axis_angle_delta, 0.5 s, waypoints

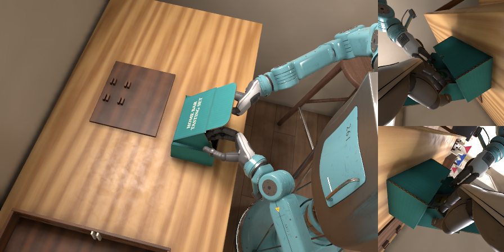R 456 -189 117, 97 -9 -24, 9 100 0, 4, tips 15 33 123, 21 46 124, 4 58 124. L 455 -41 120, 96 -8 -26, 9 100 0, 22, tips 15 -29 124, 21 -66 126, 5 -66 125. Base. Camera 506 438 997, 1 -51 -86, -99 -15 7

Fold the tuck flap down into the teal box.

right position: 0.1 0.0 -0.1; rotation: -0.56 0.81 0.15 0.1; gripper: 0.0; thumb: 0.1 1.0 -0.3; index: -0.1 -0.7 -0.3; middle: 0.0 0.1 0.0
left position: -4.5 -0.3 3.3; rotation: -0.07 0.99 -0.12 13.9; gripper: 8.0; thumb: 0.0 2.9 0.0; index: 0.0 -2.9 0.0; middle: 0.0 -2.8 0.0
base: 0.0 0.0 0.0
